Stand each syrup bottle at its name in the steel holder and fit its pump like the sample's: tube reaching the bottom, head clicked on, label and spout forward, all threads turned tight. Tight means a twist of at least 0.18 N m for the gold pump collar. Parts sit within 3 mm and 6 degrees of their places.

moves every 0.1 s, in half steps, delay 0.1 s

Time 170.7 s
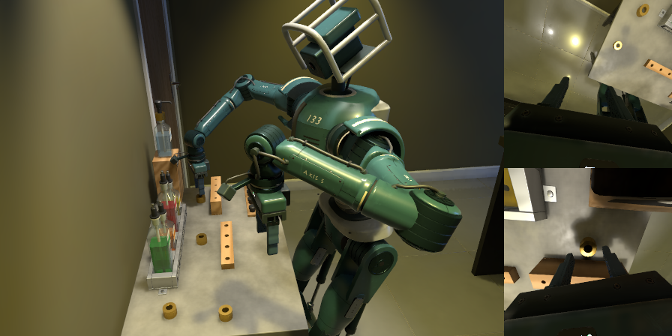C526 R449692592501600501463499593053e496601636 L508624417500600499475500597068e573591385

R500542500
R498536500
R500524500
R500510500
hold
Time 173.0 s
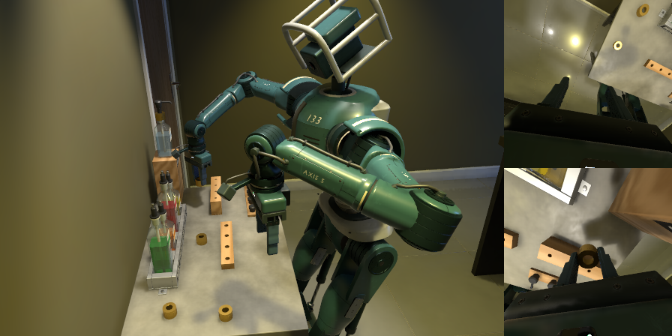C526 R451678587501600502425499566035e499598637 L508624417500600499475500597068e573591385

R512438459500418498500
R503436456500418500500
R490438455500416500500
R480440455500416500500e467474470
R470442457500418500500e464472465
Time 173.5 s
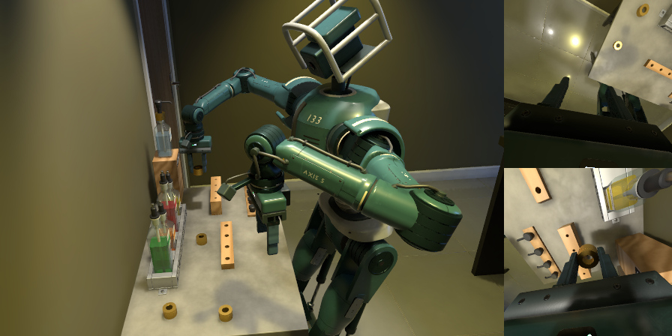C526 R450659574501600502401501485035e493592633 L508624417500600499475501597068e573591385

R463444459500418500500e463474461
R455448461500416500500e463480459
R449450462500416500500e464478456
R445452461500420500500e463476449
R440456458500426500500
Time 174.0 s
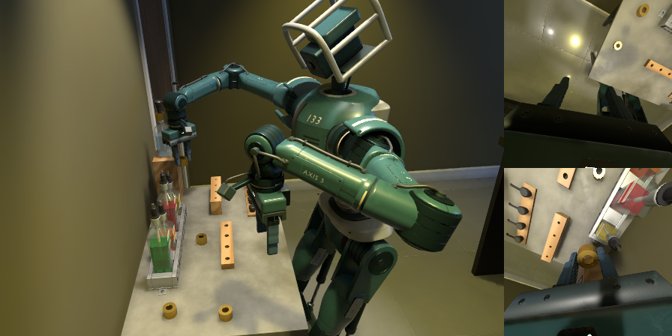C526 R437645564502600502441503420035e483585621 L508624417500600499475501597068e573591385

R447478462500448502500
R459504470500472502500
R476520485498488502500
R491524496498496500500
R500516500
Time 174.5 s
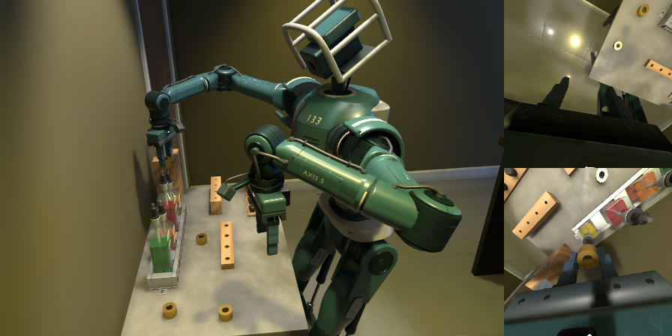C526 R427645557501600502464502407035e477586612 L508624417500600499475500597068e573591385

R500506500
hold
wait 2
R500502500
R500508500
R500512500
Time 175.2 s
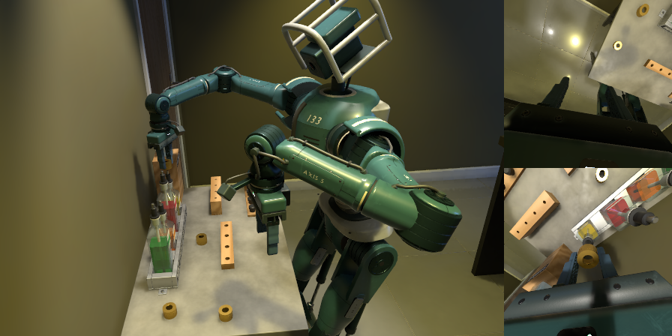C526 R427646557501600502464502407035e477586612 L508624417500600499475500597068e573591385

R500512500
R500510500
R500510500
R500510500
R500510500
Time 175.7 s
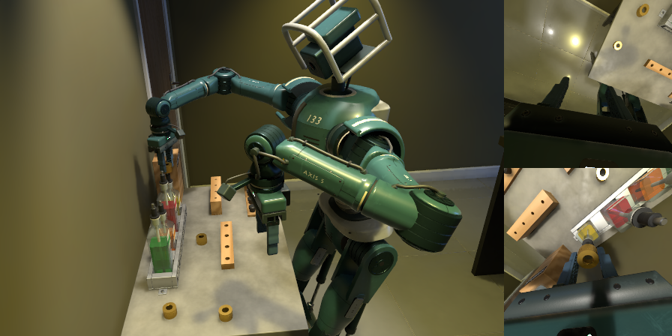C526 R427650557501600502464502407035e476587612 L508624417500600499475500597068e573591385

R500512500
R500512500
R500510500
R500510500
R500512500
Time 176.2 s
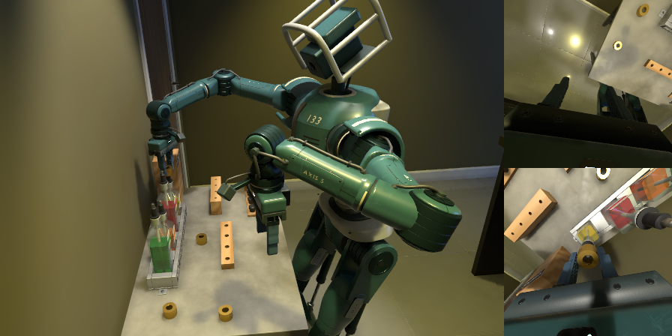C526 R427653557501600502464502407035e476589612 L508624417500600499475500597068e573591385

R500512500
R498510500
R500510500e500496498
R500512500
R500510500
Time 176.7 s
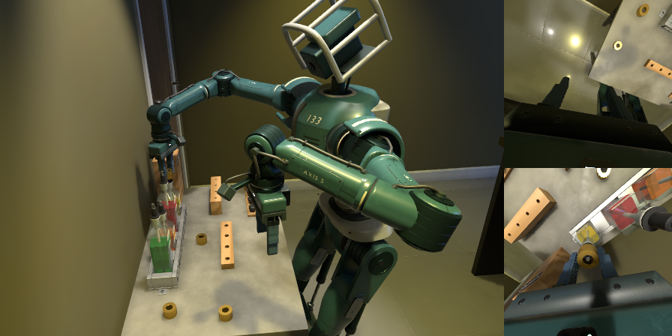C526 R427656557501600502464502407035e476589612 L508624417500600499475500597068e573591385

R500508500
hold
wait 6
R500502500
R500508500502500500500
R500512500
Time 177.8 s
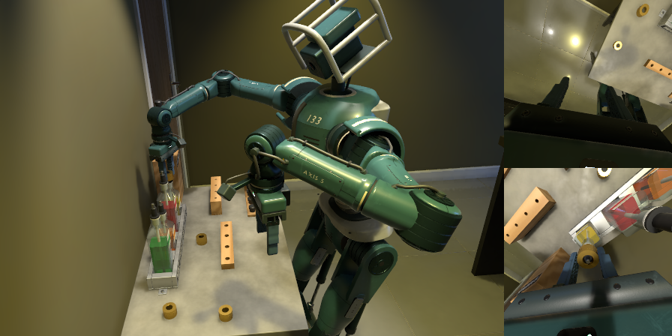C526 R427657557501600502464502407035e476590611 L508624417500600499475500597068e573591385

R500512500
R500510500
R500510500
R500510500
R500510500
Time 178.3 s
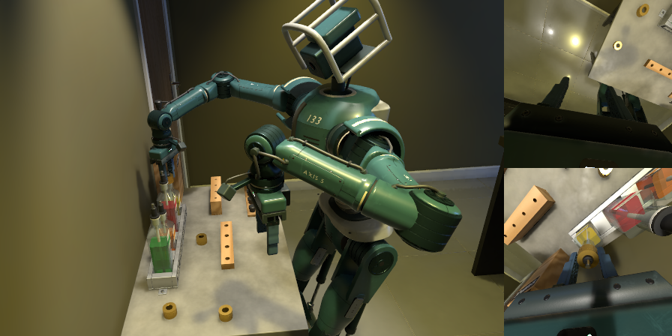C526 R427660557501600503464503407035e475591611 L508624417500600499475500597068e573591385

R500514500
R500514500
R500510500
R498514500
R498516500
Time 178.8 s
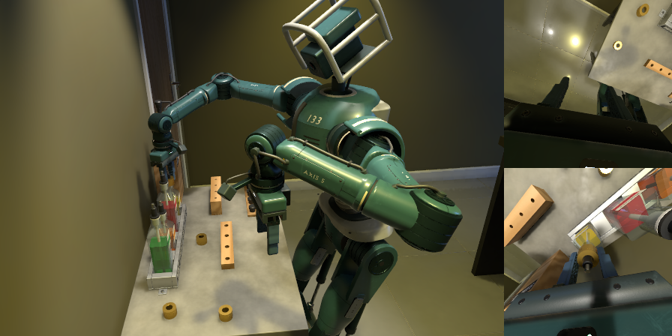C526 R428662557501600502464503407035e475592611 L508624417500600499475500597068e573591385

R498502500
hold
hold
hold
hold
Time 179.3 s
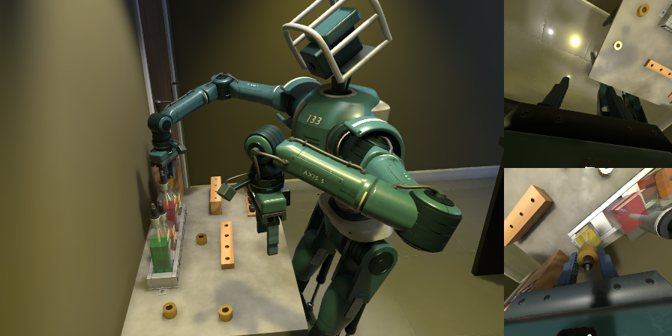C526 R427662557501600503464503407035e475592611 L508624417500600499475500597068e573591385

hold
R500502500500548502500
R498502500500596502500
R498502500500612500500e500494498
R498502500500614500500
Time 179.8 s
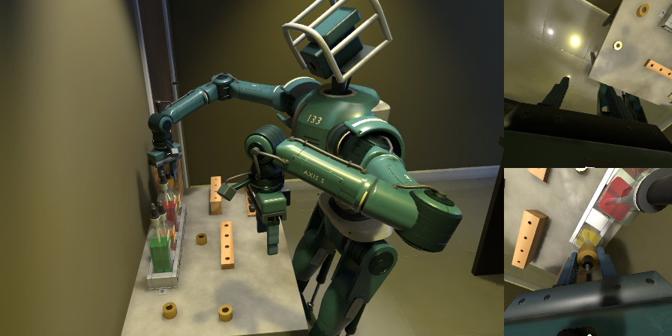C526 R428662557501600502427502432035e475592611 L508624417500600499475500597068e573591385

R498502500500614500500
R498502500500614500500e500494498
R498502500500614502500
R498502500500614502500
R498502500500614500500e500496498
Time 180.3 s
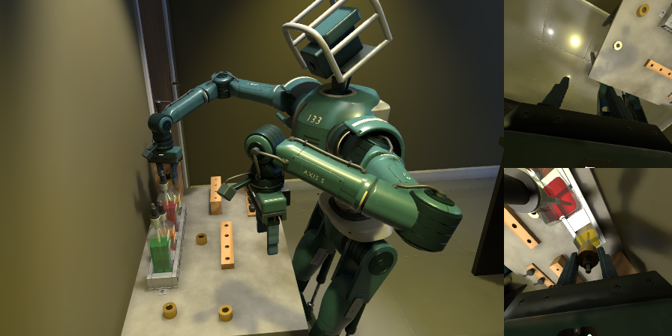C526 R427663557501600502410500543035e475591611 L508624417500600499475500597068e573591385

R498502500500614500500
R498502502500612502500
R498502502500612502500e500492498
R498502502500614500500
R498502502500614500500
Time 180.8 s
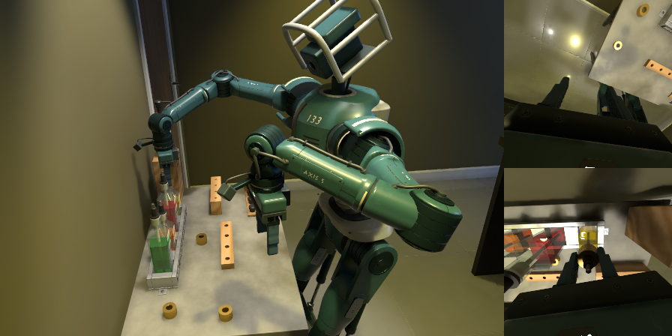C526 R427663557501600502484498599035e475590611 L508624417500600499475500597068e573591385

R498502500502614500500e499494496
R500502500502614500500
R500502500500614502500
R500502502500612502500e500492498
R500502500500612500500
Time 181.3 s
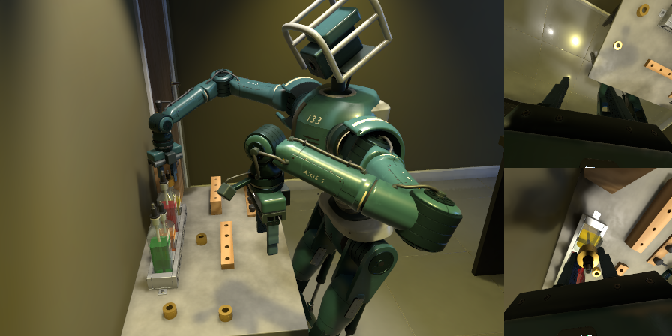C526 R427663557500600502580499560035e475589611 L508624417500600499475500597068e573591385

R500502500500614500500
R500502500500614500500e499490494
R500502500500606500500
R500502500500566500500
R500500500500522500500
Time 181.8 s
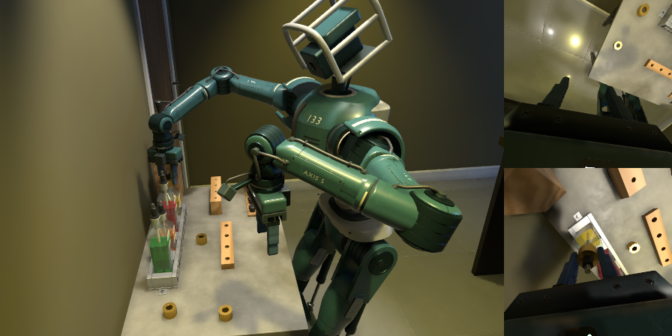C526 R428663558501600502593500462035e475586610 L508624417500600499475500597068e573591385

hold
hold
R500500500500500500510
R500500500500500500507
hold
hold
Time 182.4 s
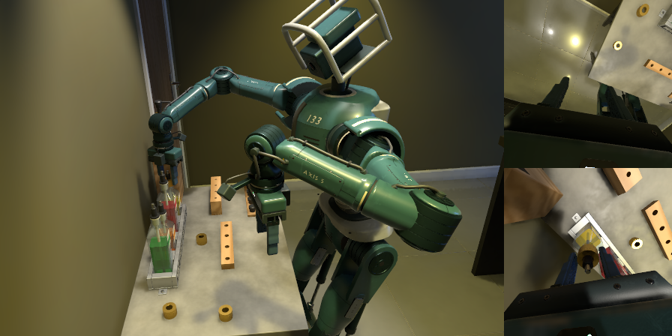C526 R428663558501600502592500461042e475586610 L508624417500600499475500597068e573591385

R500500500500474500500
R498500500500428500500
R498502500502396500500e497504497
R500502500500386500500
R500498498500386498500
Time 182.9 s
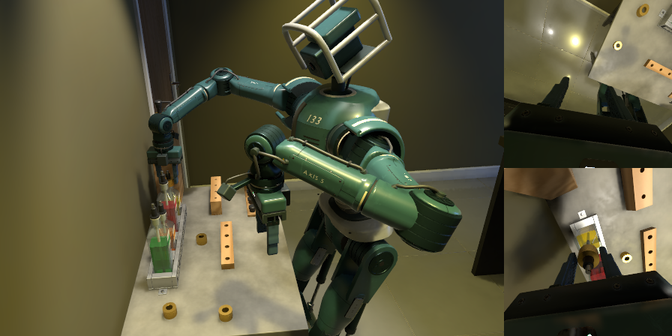C526 R427663558500600503598499517042e475588610 L508624417500600499475500597068e573591385

R500500500500386498500e500504502
R500502500500386500500
R500500500500386500500
R500500500500386500500e500502500
R500500500500386500500
